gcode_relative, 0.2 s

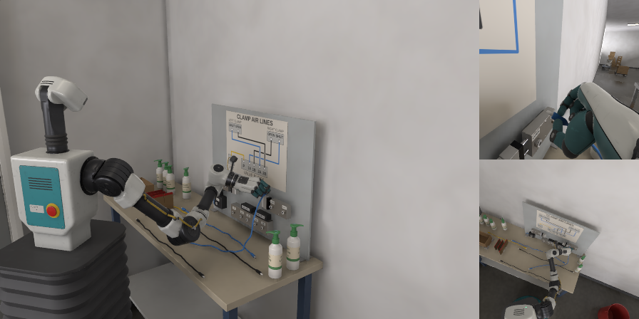R 473 -600 258, 36 -62 -70, -50 -76 42, 1, tips 18 35 107, 18 57 109, 6 45 63, -10 43 56, -22 42 50. Base. Camera -1028 -849 809, 94 23 -26, 24 -97 0

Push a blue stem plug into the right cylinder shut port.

G91 G1 X-19.2 Y-23.2 Z-31.7 A-1.2 B6.0 C-5.1 S0.0
